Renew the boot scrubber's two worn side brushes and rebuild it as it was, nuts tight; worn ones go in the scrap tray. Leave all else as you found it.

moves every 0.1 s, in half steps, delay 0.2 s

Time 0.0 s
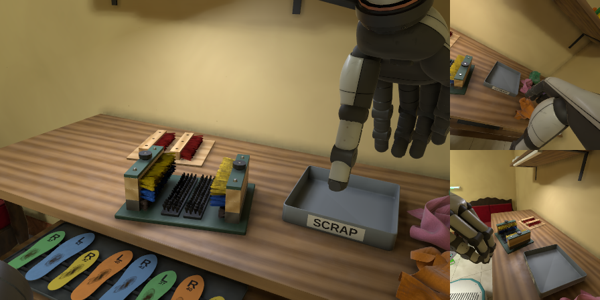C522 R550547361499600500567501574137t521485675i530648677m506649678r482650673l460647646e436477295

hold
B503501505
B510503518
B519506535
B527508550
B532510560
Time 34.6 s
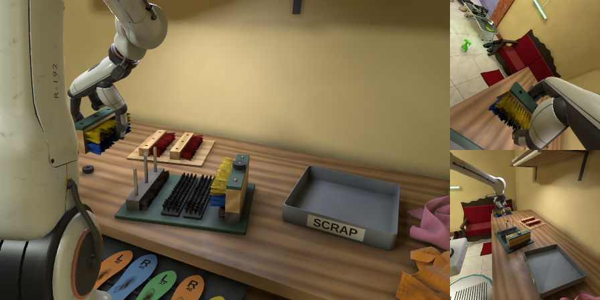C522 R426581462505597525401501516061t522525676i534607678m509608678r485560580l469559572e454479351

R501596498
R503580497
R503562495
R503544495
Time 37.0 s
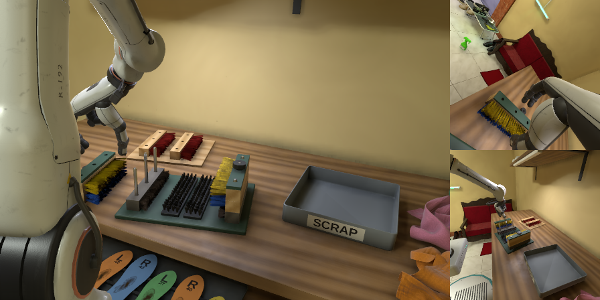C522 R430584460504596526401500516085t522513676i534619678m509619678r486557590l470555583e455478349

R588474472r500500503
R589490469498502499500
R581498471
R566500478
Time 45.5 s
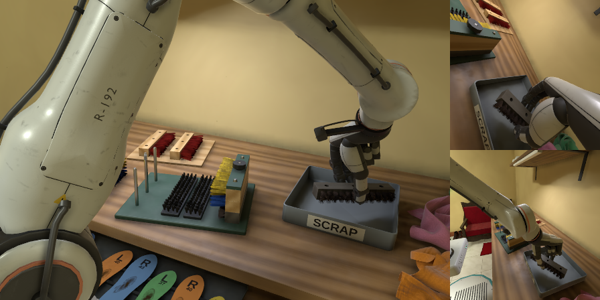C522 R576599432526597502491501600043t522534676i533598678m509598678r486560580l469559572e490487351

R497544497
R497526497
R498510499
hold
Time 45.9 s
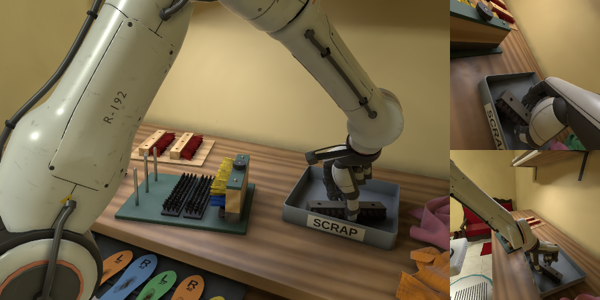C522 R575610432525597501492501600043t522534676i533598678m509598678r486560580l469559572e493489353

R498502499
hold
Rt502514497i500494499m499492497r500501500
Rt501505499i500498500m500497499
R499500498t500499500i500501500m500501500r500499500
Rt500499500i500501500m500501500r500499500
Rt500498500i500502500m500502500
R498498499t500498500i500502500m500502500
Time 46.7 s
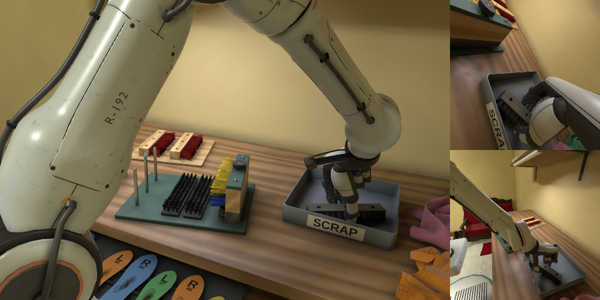C522 R575610432526597501492501600046t522532676i534599678m509599678r486560580l469559572e493489353

R498494499t500495500i500506500m500507500r500500502l500499502
R498478499i500508500r500497504l500500504
R498454499i500505500r500498508l500499505
R496432501i500501500m500501500r500499506l501497508
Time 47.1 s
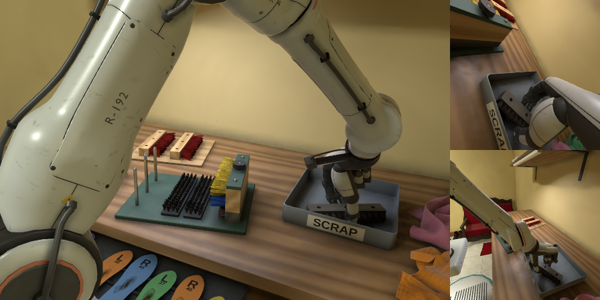C522 R575610432525597501492501600054t521529677i534603678m509604678r486559581l469559573e493489353

R489420507500496500500r500500504
R468428525500488500500r500500503l501499503
R442444545500480500500r500500503l501500503
R429460557500474500500r500500503
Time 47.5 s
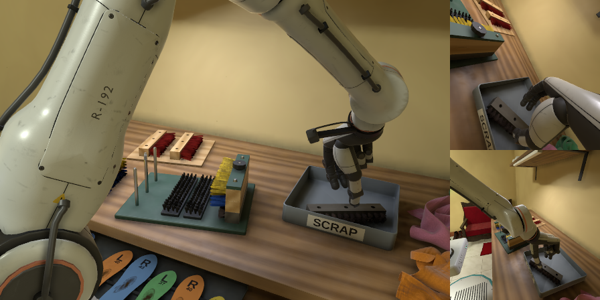C522 R572593435526597503488500599058t521527677i533606678m509606678r486557589l469556582e486485350

R427466559500472500500r499500503
R426466562501472502500r499500503
R424466562501472502500
R424468562501472502500
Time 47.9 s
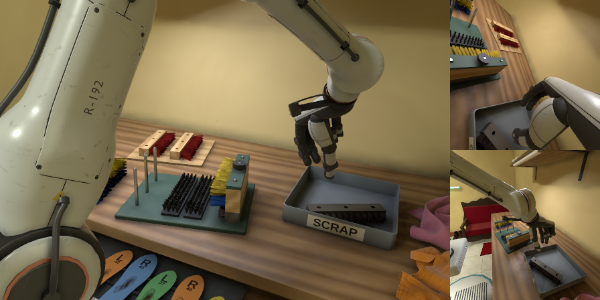C522 R558586446526596507471501596058t521527677i534606678m509606678r486557592l470556584e482484351

R428470561501472502500
R426472562501472502500
R424478562501472502500
R424486562501472502500
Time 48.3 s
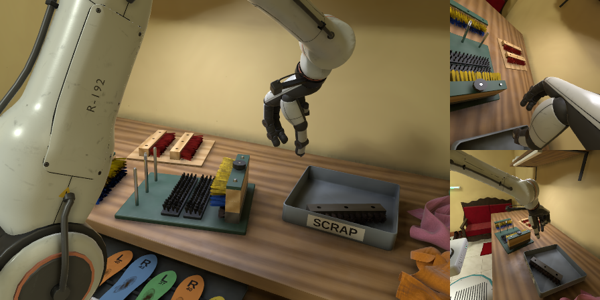C522 R540579463523597513448501586058t521527677i534606678m509606678r486557594l470556584e479484356

R422494565502472501500
R422498565502470501500
R424500562502470501500
R426502562502472501500
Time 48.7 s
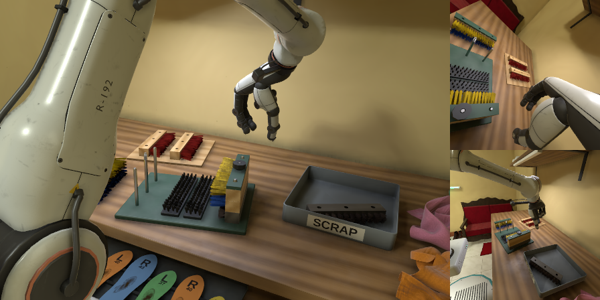C522 R522577478519597517431501572058t521527677i534606678m509606678r486557594l470556584e479487364

R426506562501472502500
R426516562501472502500
R428526561502474501500
R427530559502474501500
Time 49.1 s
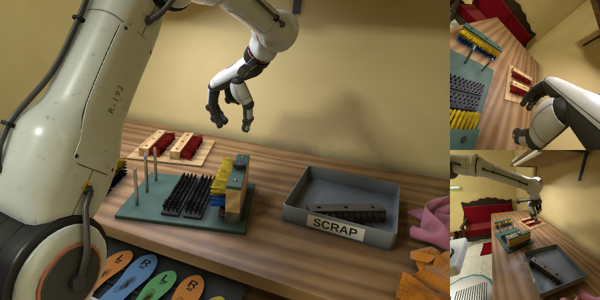C522 R506579492515597520417501555058t521527677i534606678m509606678r486557594l470556584e479494376

R427534559502472501500
R431534558502474501500
R431534560502474501500
R431532558502474501500
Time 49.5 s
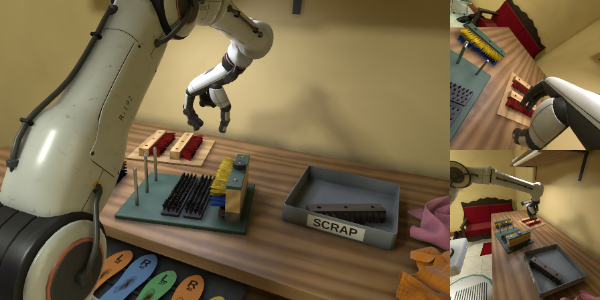C522 R490587506510597523407501537058t521527677i534606678m509606678r486557594l470556584e478504389

R436532555502476501500
R451524542502480499500
R464516528502486499500
R481506514502494501500
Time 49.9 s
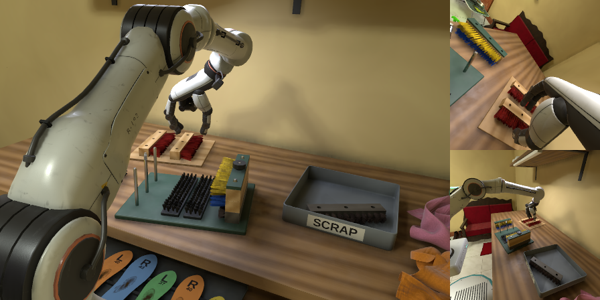C522 R477593517506597525402501521058t522527677i534606678m509606678r486557594l470556584e476516399

hold
hold
hold
hold
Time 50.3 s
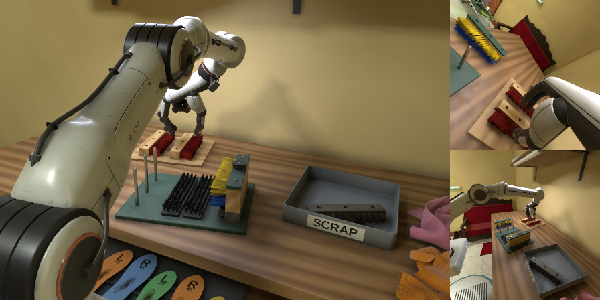C522 R473595520505597525401500517058t522527677i534606678m509606678r486557594l470556584e475522404

hold
R503498497
hold
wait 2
R501516504t500494500i500506500m500506500
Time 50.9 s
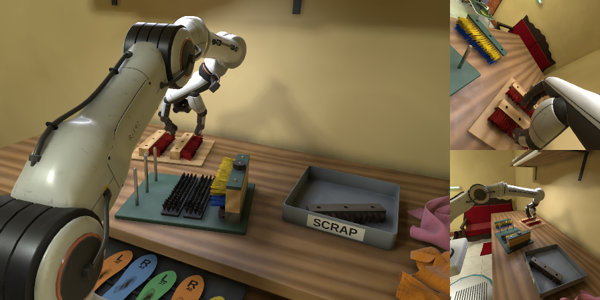C522 R474595520505597526401500517058t522527677i534606678m509606678r486557594l470556584e475522404

R502536514500498500500t500490500i500509500m500509500
R502550522
R503548526
R503538520t500499500
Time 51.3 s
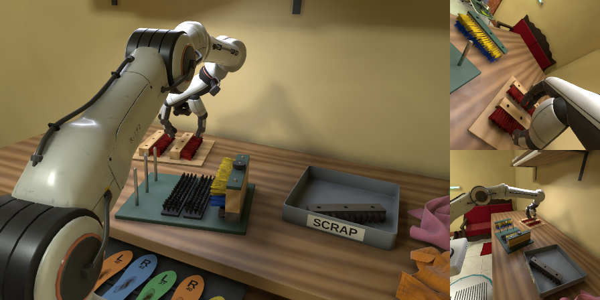C522 R474600522504597525401500516072t521520677i534613678m509613678r486557594l470556584e476530407

R503524512i500501500
R504508505
hold
hold
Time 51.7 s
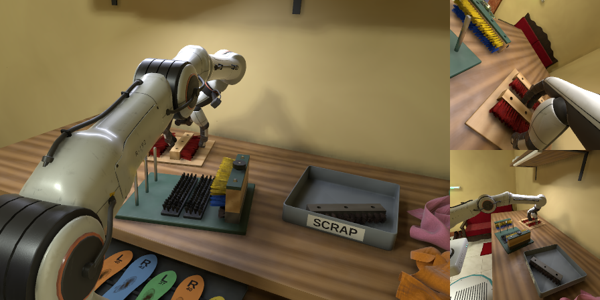C522 R474608527504597525401500516077t521517676i534615678m509615678r486557594l470556584e477539411

hold
Rt500503500i500497500m500497500
Rt500505500i500495500m500495500
Rt500505500i500495500m500495500
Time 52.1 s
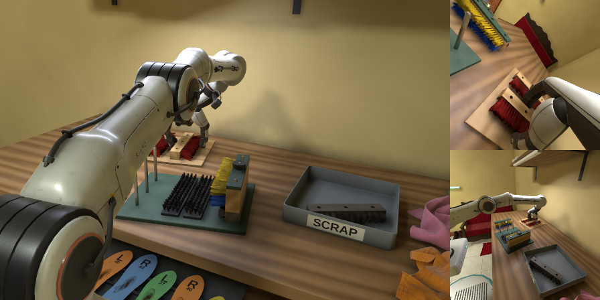C522 R475608527504597525401500516076t521518677i534615678m509615678r486557594l470556584e477539411

Rt500504500i500495500m500495500
Rt500504500i500495500m500495500
Rt500504500i500495500m500495500
Rt500502500i500499500m500499499
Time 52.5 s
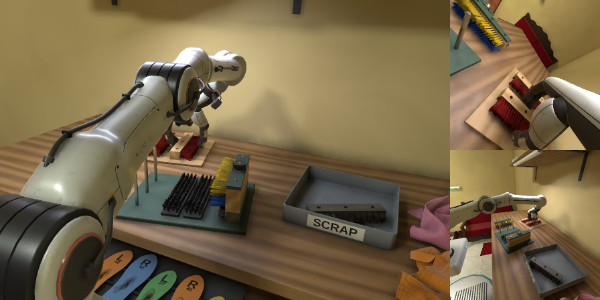C522 R474608527504597526401500516065t521523677i534609678m509609678r486557594l470556584e477539411

Rt500510499i500497500m500496499r500500497l500500498
Rt501517498i499494499m500493498r500500496l501500496
Rt501519497i499492499m500491498r500500496
R499494498t501520497i499490499m500489498r500500496l501501496
R499476496r500501496l501501496
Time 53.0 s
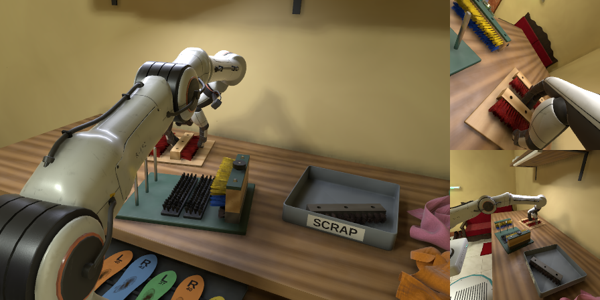C522 R475608527504597526401500516062t521524677i534608678m509608678r486557590l470556582e477539411

R498454494t501519497r500501496
R499430488r500501496l500501497
R498418478
R496426462r500501496l500501497
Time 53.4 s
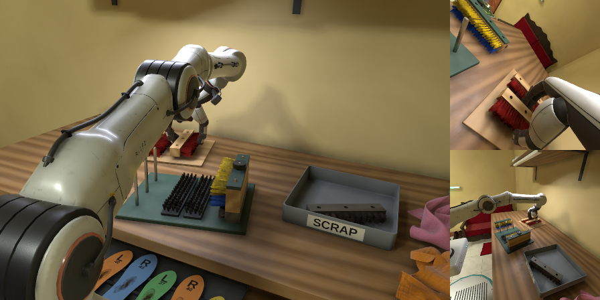C522 R474601527504597526401500516062t521525677i534607678m509607678r486557586l470557577e477536410

R492446448
R490456442r500501497l500501497
R488448433
R486442419r499502498
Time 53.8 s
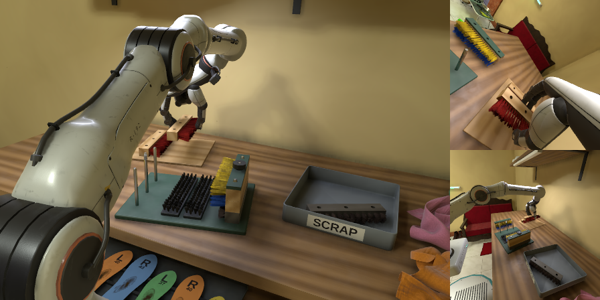C522 R473588518505596526401500516062t522525677i534607678m509607678r486558582l469559574e474516400

R485448409
R486462404
R484478403
R483490399
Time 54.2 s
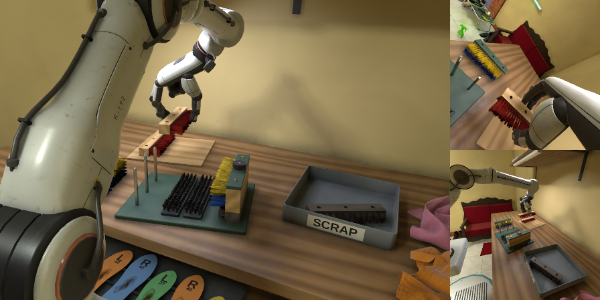C522 R470577501505596527401500516062t522525677i534607678m509607678r486560580l469559572e470496383

R482498397
R485498398
R485498398
R483498399
